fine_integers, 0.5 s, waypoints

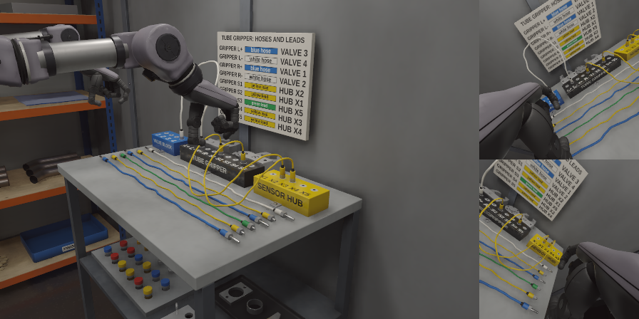R 301 -273 1089, 5 -6 -100, 100 -5 5, 31, tips 15 15 109, 24 78 111, 5 43 74, -11 40 66, -27 38 59. L 298 259 1088, 0 -10 -99, -100 2 0, 31, tips 15 -15 110, 24 -78 111, 5 -43 74, -11 -41 65, -27 -38 59. Base. Camera -149 -880 1309, 61 72 -32, 77 -64 1
30076,-27297,108890,22252,21028,-87,3134,1533,1451,10938,2374,7832,11125,500,4341,7437,-1133,4030,6562,-2715,3808,5913,29782,25935,108845,21451,-21933,1173,3138,1515,-1451,10960,2375,-7834,11100,500,-4345,7392,-1136,-4053,6545,-2709,-3782,5925,0,0,0

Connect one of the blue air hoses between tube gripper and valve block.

30097,-27397,108914,22245,21024,-91,3167,1562,1482,10879,2376,7827,11130,500,4341,7446,-1155,4037,6513,-2746,3814,5857,29796,25845,108835,21450,-21930,1181,3158,1519,-1467,10901,2389,-7803,11054,500,-4380,7365,-1157,-4061,6495,-2714,-3780,5933,-569,3393,-3
